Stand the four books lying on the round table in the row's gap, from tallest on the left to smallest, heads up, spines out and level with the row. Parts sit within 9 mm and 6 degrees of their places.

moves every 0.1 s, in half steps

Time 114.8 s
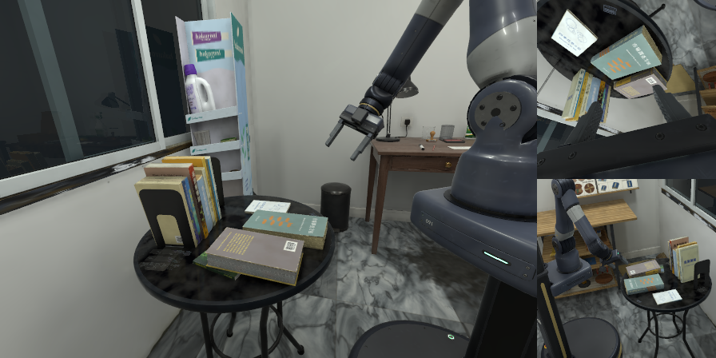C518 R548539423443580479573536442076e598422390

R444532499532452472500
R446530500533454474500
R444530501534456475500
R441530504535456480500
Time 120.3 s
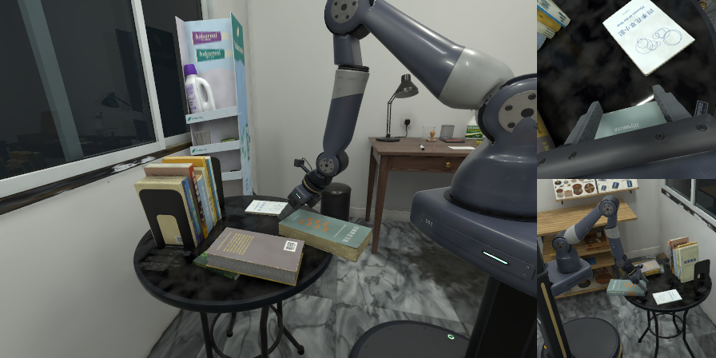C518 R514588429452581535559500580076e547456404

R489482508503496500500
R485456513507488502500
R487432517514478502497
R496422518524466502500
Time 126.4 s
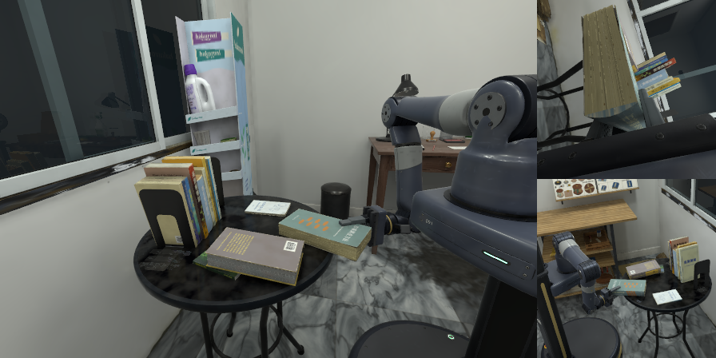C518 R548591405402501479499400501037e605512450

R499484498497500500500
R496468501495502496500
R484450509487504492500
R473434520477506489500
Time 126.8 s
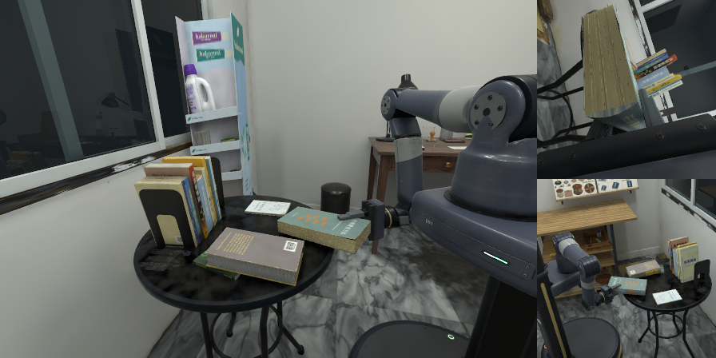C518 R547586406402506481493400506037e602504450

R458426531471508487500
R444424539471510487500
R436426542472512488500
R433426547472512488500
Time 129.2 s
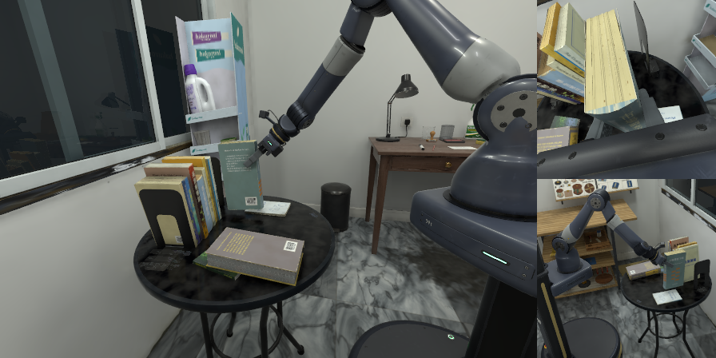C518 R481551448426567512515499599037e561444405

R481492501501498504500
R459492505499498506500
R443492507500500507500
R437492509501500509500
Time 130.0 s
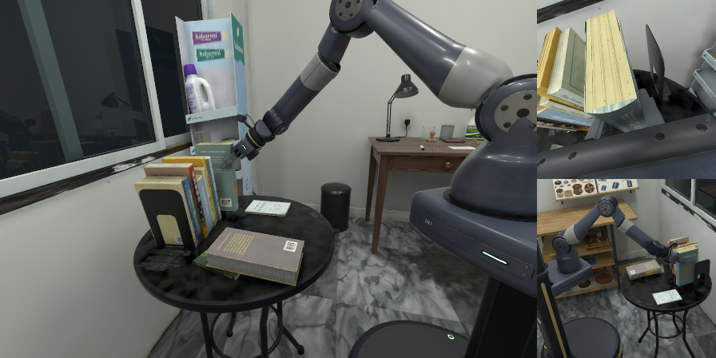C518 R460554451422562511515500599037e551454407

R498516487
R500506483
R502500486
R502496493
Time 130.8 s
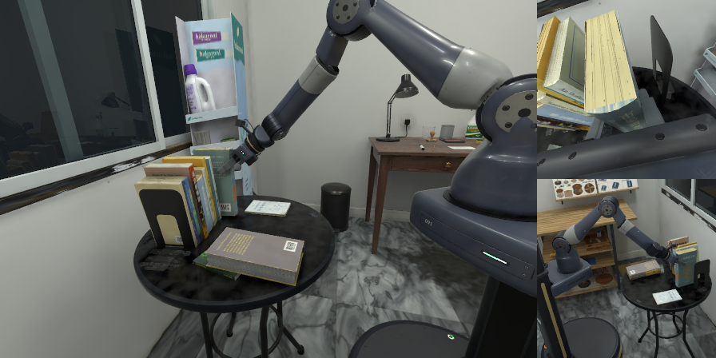C518 R460557448423562513515499599037e549455406

R502506496
R502506496
R502506496
R502506496
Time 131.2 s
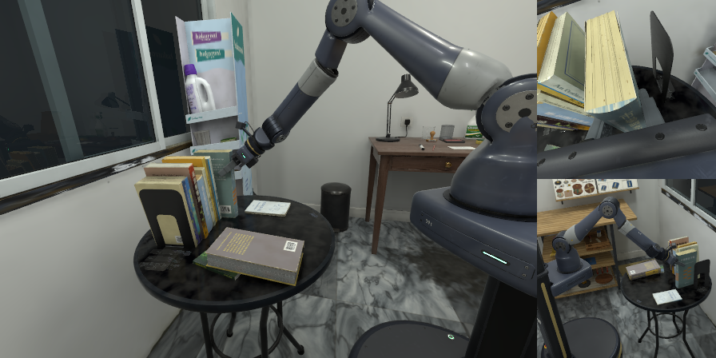C518 R460558448422561513515498599037e548457407

R503494498500500500500
R502494496498500501500
hold
hold
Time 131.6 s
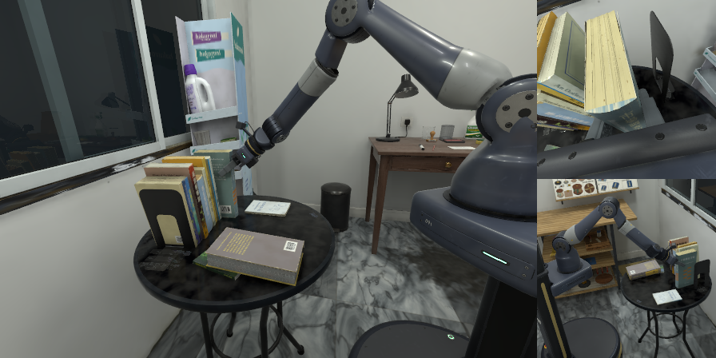C518 R460558448422562513515498599037e548457407

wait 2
R500494497495498504500
R499496496497498502512
hold
R499496496497500502500
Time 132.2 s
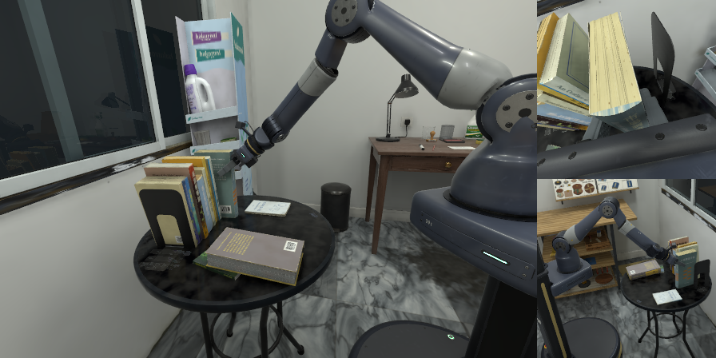C518 R459558448422561512514499599046e548457406

R503500500
hold
hold
hold
hold
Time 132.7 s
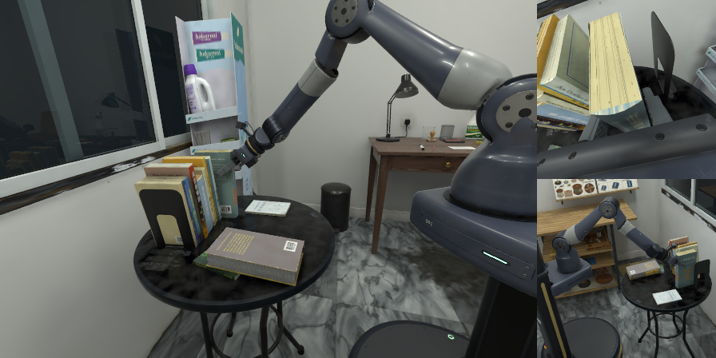C518 R459558448422561512515500599049e548457407

hold
R504500499
hold
hold
hold
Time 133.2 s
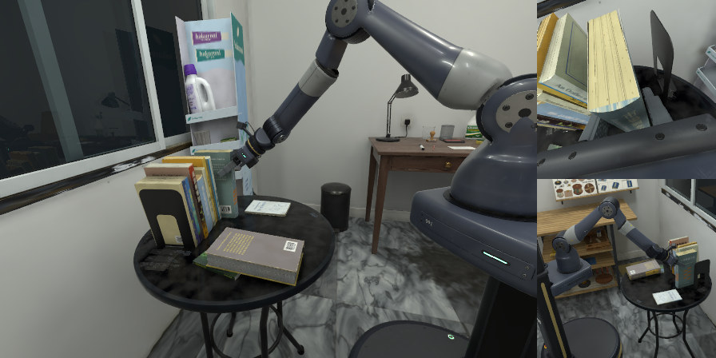C518 R460558448422561512515500599049e548457407

R518502497
R537510493
R553528491
R560548491
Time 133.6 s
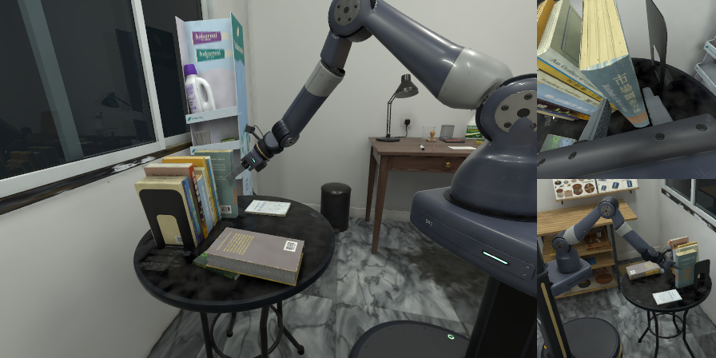C518 R468563447422561512515500599049e550456408

R551568495500500497500
R535576497500500497469
R516564498
R506548501
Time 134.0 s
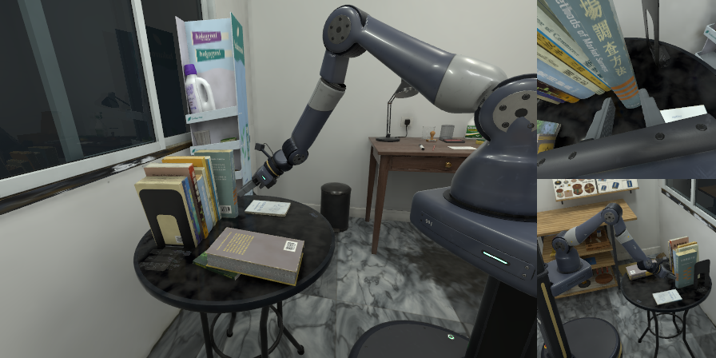C518 R474577446422562512515500599033e548463413

R500524500
hold
hold
R502498499500500500495
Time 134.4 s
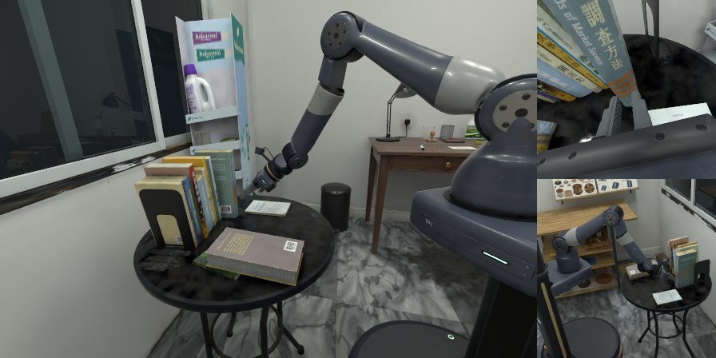C518 R474579446422562512515500599018e547466414

hold
hold
hold
R499498498
R488498501
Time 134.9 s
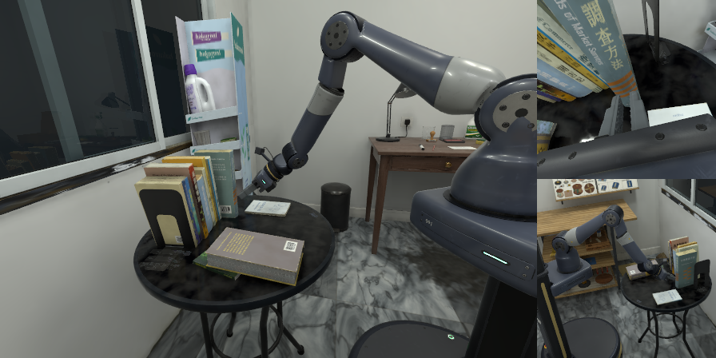C518 R474579446422562511515500599013e547466414

R475498503
R466500505
R464498504
R464498504
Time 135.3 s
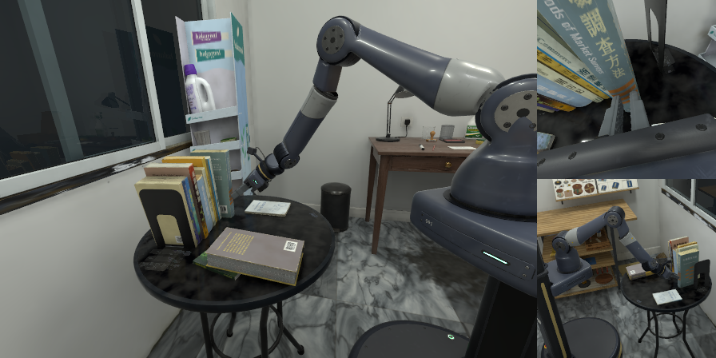C518 R467579447422562511515500599013e545469413

R464498504
R466498505
R472498503
R477500502
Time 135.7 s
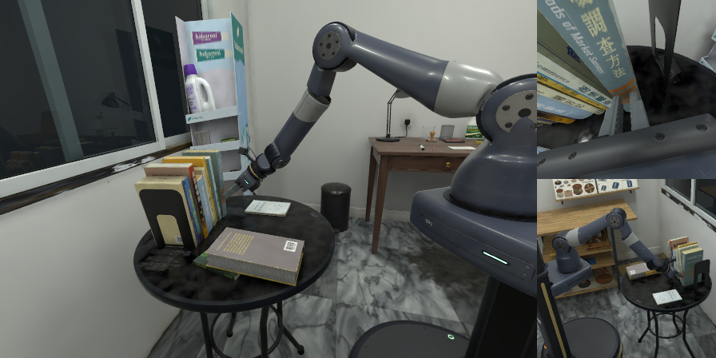C518 R460579449423562512515500599013e542472412

R482498503
R491498501
R497498500
hold
hold
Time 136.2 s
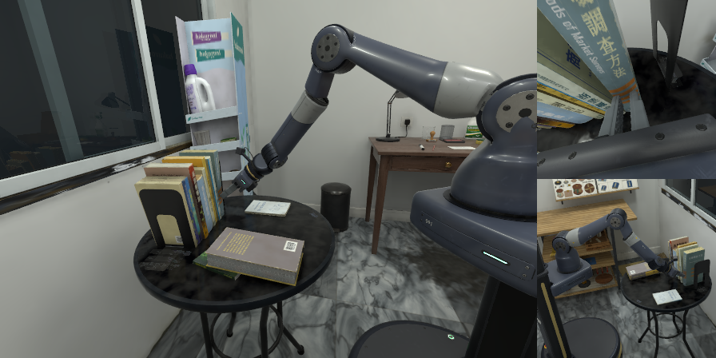C518 R458579449423562512515500599013e541473412

R516496495500498500500
R536494488500492500500
R551490468499478496500
R554486441500464493540
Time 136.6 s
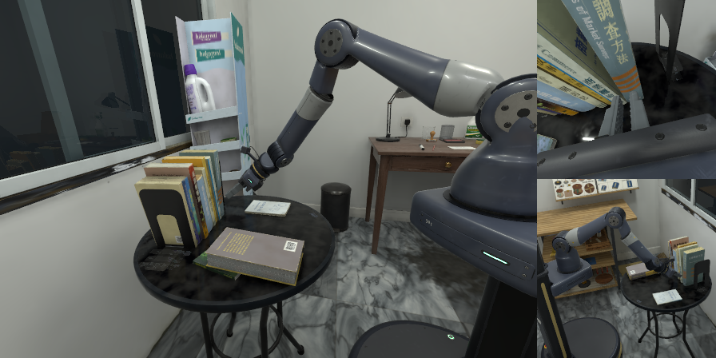C518 R464578445423563505507500600013e544469413

R543486419501456492540
R530490402500454490540
R517492388500454490540
R509492387501456492540
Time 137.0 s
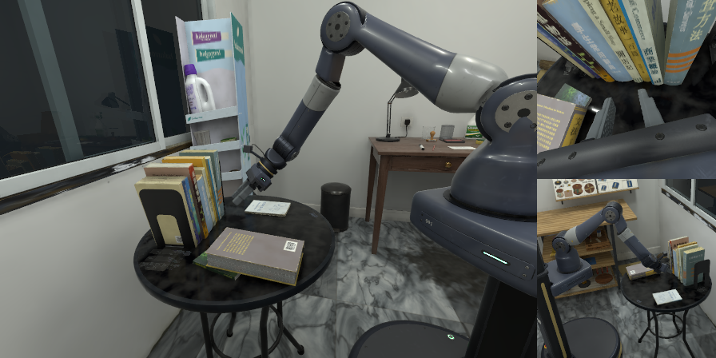C518 R471576426429568481474500597040e546462409

R507494388503456490540
R507494388504454492540
R507494388504454492540
R509494390504456492532
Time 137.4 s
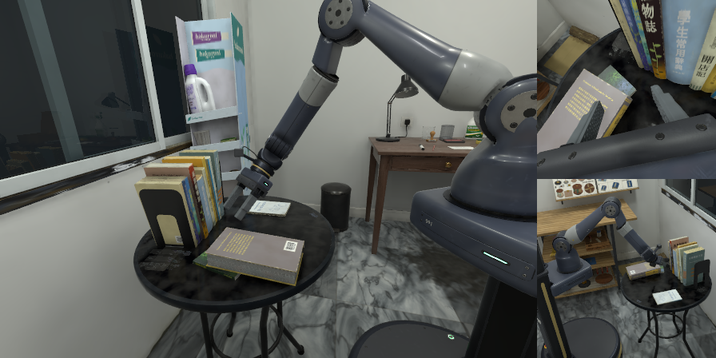C518 R473575402443573461444500583076e542459401

R508494392505456494500
R510494391505456494500
R509496394505456494500
R509500397506456495500
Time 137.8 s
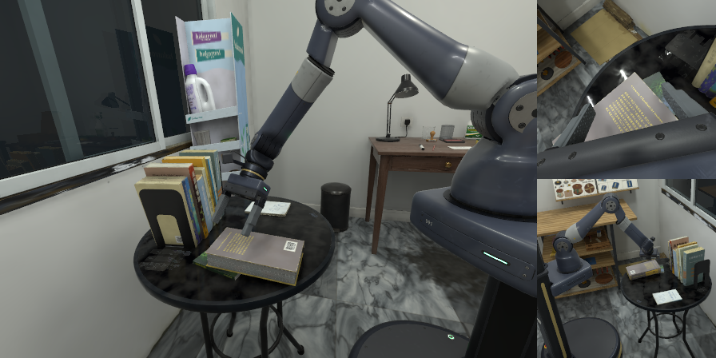C518 R474574379462577449420501560099e538456390

R509510407506454495500
R509520424506454495500
R506528451508462497500
R505528476504474499500
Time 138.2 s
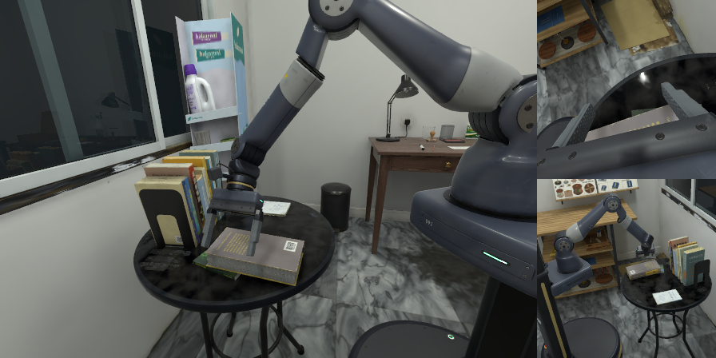C518 R476578362482581444405501531099e533460381

R504516492502488499500
hold
hold
hold
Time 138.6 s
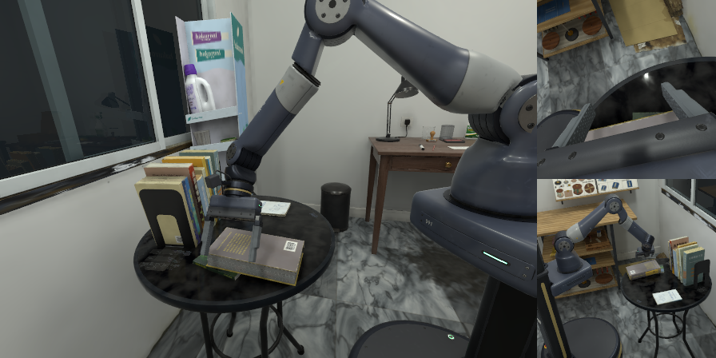C518 R476580361486581444403501526099e531462381

R501514502
R501532502
R501540502
R502534503
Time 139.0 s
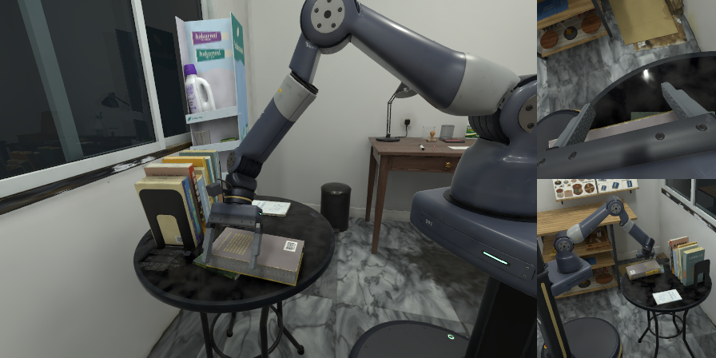C518 R476586361486581444403502526099e529466382

R504520509
R504506519500502503500
R502500530500510500500
R500498537500516500500
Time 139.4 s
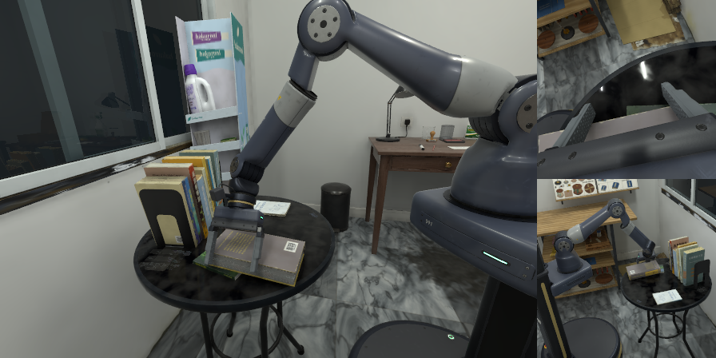C518 R476588365484581444404501529100e529468384

R498500541500520500500
R497500544500524500500
R500500547500524500500
R501500546500522500500
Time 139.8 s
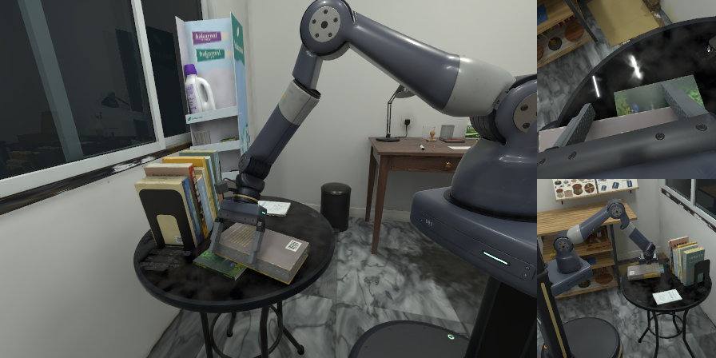C518 R476588374475581447411501545100e531467389

R504502546503522500500
R506502545503522500500
R509502546501522502500
R509502546501522502500
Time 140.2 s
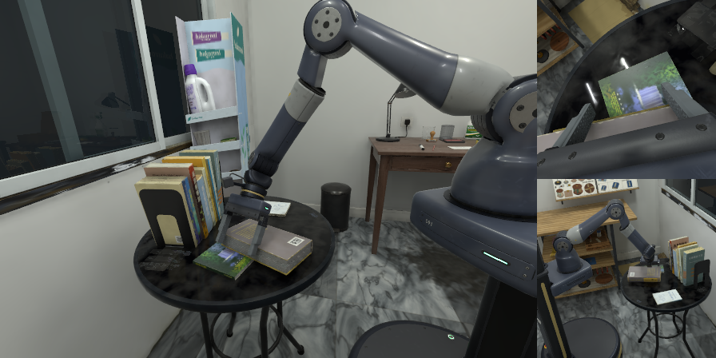C518 R477589384466581452420501559099e534466394

R511500546500524500500
R515498544500524500500
R516498543500522500500
R518498541500522500500
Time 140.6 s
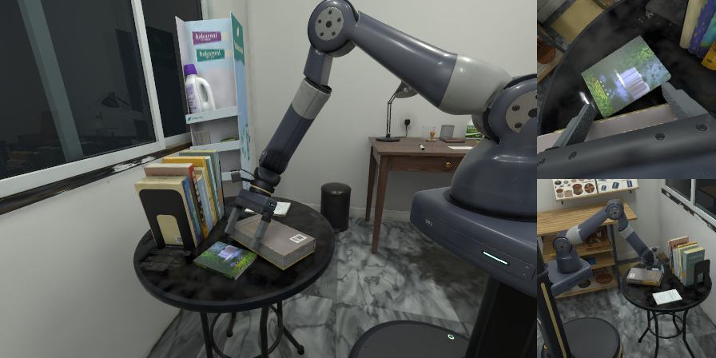C518 R479589393458581459431501572099e537465399

R517498540500524500500
R520498540502524499500
R523500538502524499500
R526500538500524500500
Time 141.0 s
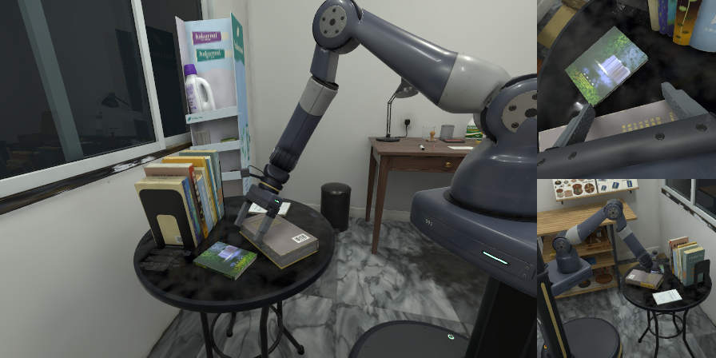C518 R483588402452581467445501583099e540463402

R527500537500524500500
R527500537500524500500
R529500533500522500500
R530500535499522498500
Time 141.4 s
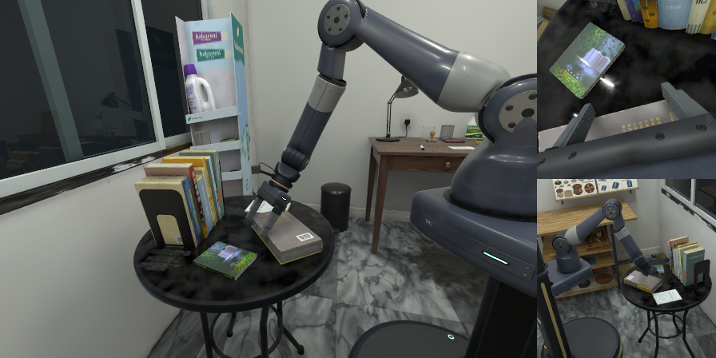C518 R489588410447581476460501592099e544461406

R532500531500524497500
R534500530502524499500
R536500528500524500500
R536500528500522500500
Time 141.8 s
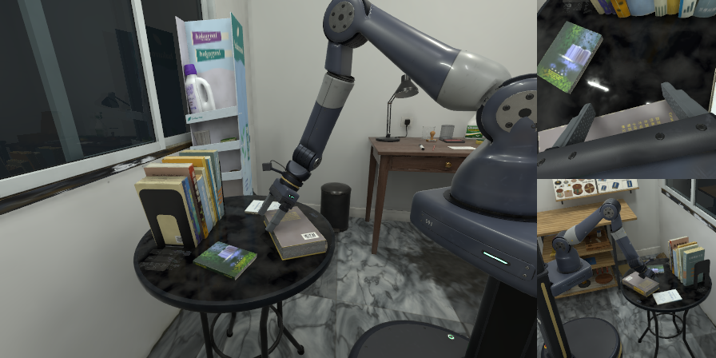C518 R495588416444582486477501597099e548459408

R536500526500522500500
R538500524500524500500
R539500523499524498500
R540500520499522498500
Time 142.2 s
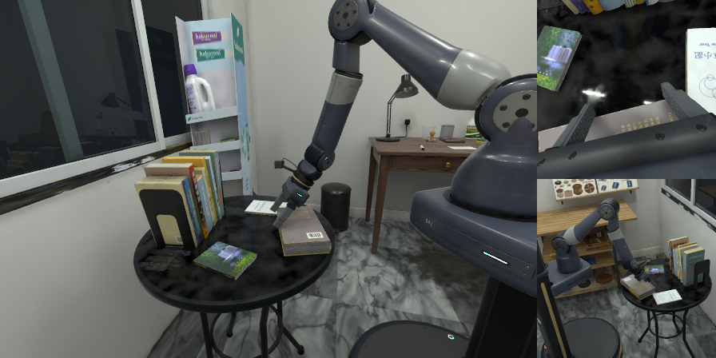C518 R503588422442582496494501600099e551457411

R543500518500524500500
R542502516500524500500
R543502515499524498500
R541502512499522498500
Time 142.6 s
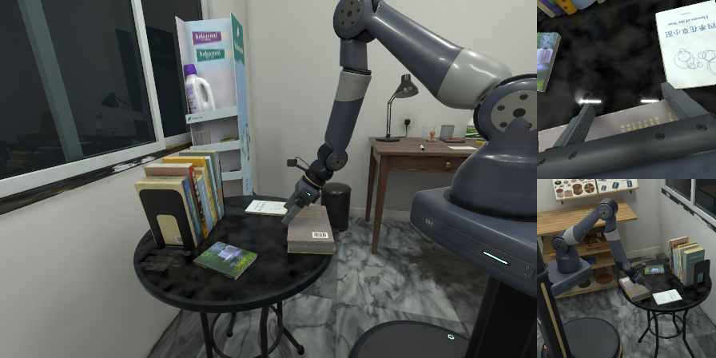C518 R512588426443582506512501599099e554456413

R543500511500522500500
R544500510500524500500
R545502507500524500500
R542502504499522498500
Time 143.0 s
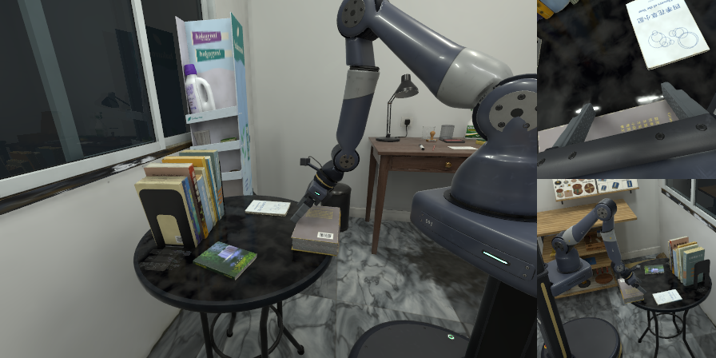C518 R521588428444581517529500596099e557455415

R541502502499520498500
R536502501500518500500
R522500499500512500500
hold
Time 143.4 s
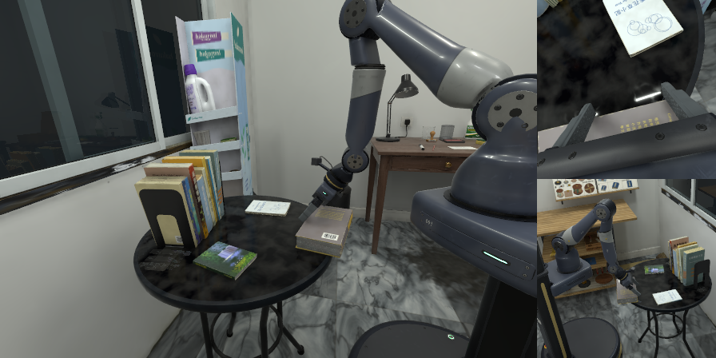C518 R528588428447582523541501591099e558455416

hold
R500500500
hold
R492494503
R482484503500500500510
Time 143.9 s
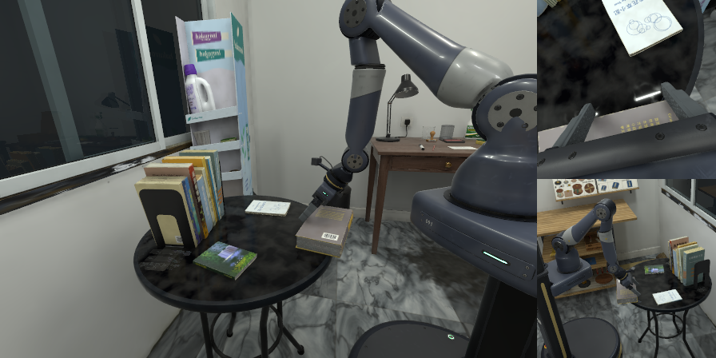C518 R528588429448582523541501591099e558455415

R466468490502500503500
R446458473506502508500
R426468453507504512500
R413482435507504517500
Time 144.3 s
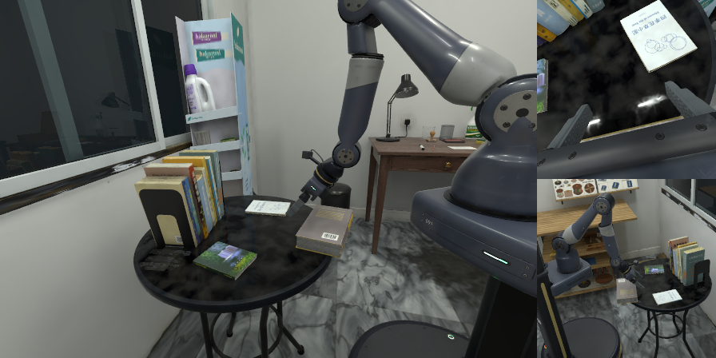C518 R517581423444578527543500590109e553450405

R408494429509504519500
R408500426510504517500
R407504424510504517500
R408504421509504516500
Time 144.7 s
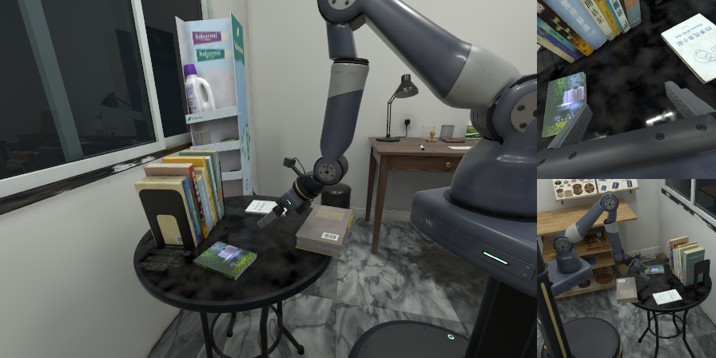C518 R497581408436568534546499589109e537456387

R408504421507504512500
R408508421503502508500
R413518425
R424528434
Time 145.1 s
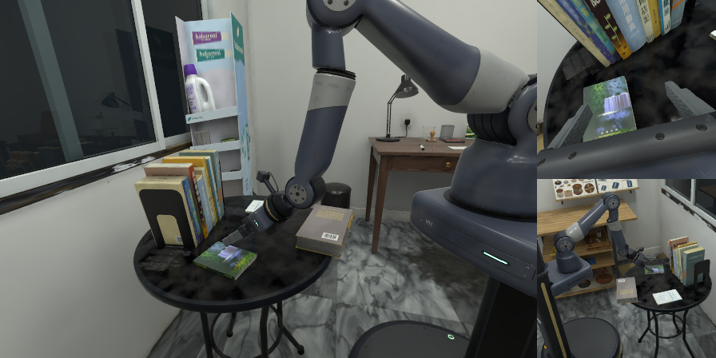C518 R477584392432563538548498588109e529462368

R450534455
R475536476
R492522493
hold
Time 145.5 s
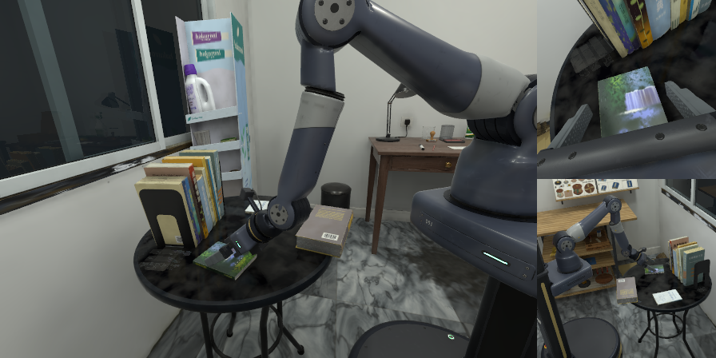C518 R469591385432563538548498588109e524470362

R501498502
hold
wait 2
R502500499
R500506497
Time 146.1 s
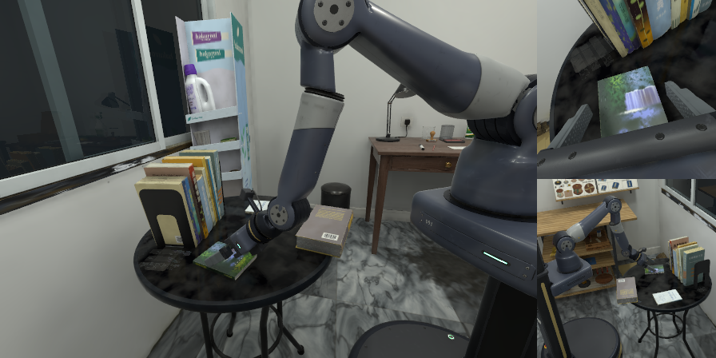C518 R469591385432563538547498588109e524470362

R500510497
R502510499
R502510499
R502510499
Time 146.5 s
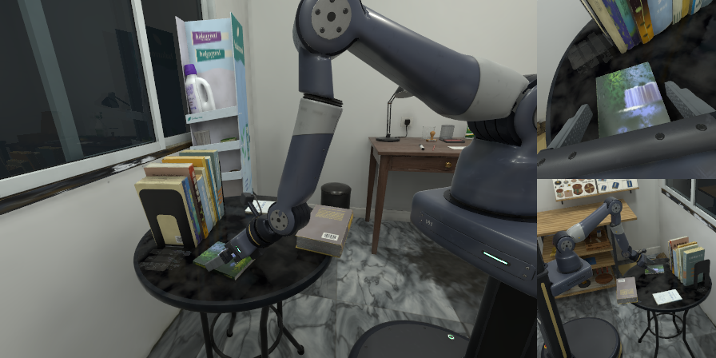C518 R469593385432563538547498588109e523472362

R503510500501500502500
R501510502
R501510502
R503510500
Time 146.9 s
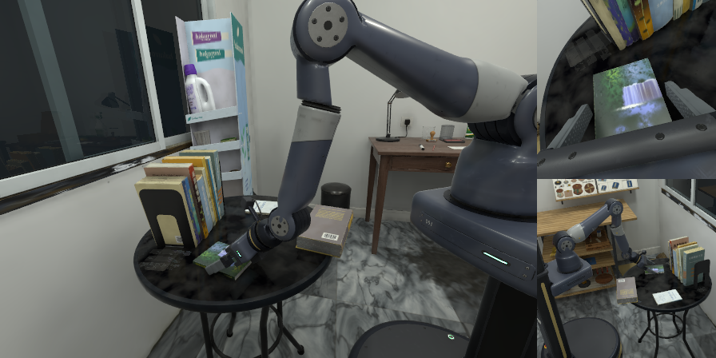C518 R469596385432563538547498588109e522475362

R502510499
R501498502
hold
R500498500
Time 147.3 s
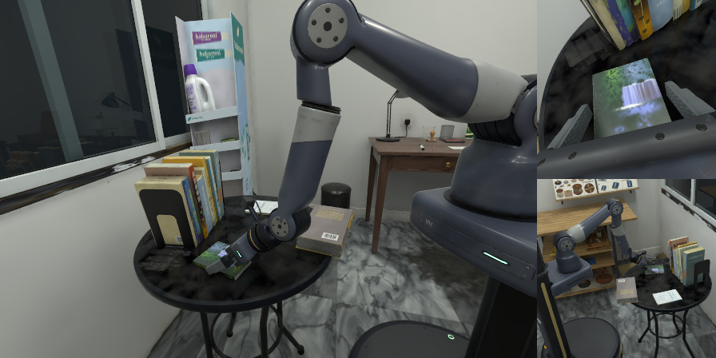C518 R469596385432563538547498588110e522475362

hold
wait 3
R503496500500500500482
R503494500
hold
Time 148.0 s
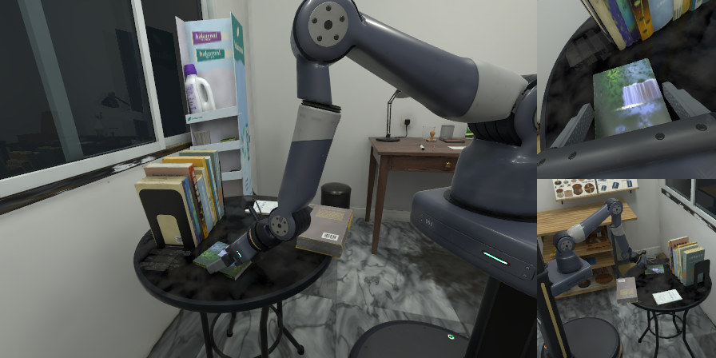C518 R469595385432563538547498588098e522474362

hold
hold
R500500500498500501493
hold
R501500502500500500500
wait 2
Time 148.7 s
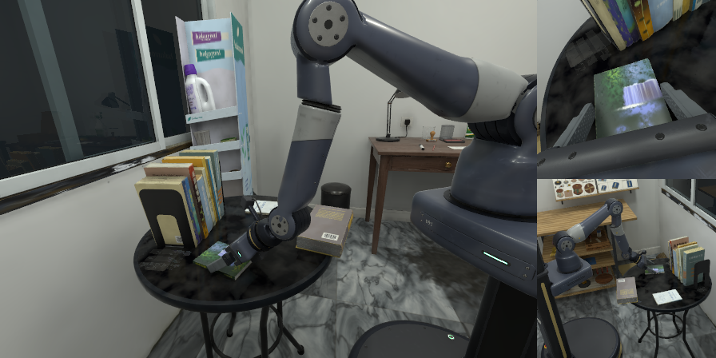C518 R469595385432563538547498588097e522474362

R504482495500496500500
R507468490500488500500
R513472478498470501500
R522486466498454501500
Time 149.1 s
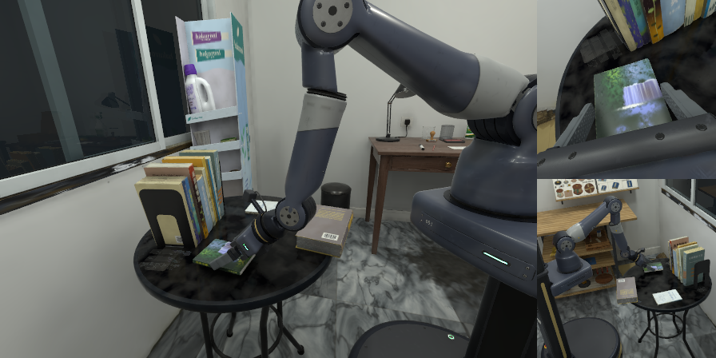C518 R471591382428563530537498593097e524470364

R530494456500446500500
R532498452500442500500
R533500451498442501500
R535500452498440501500
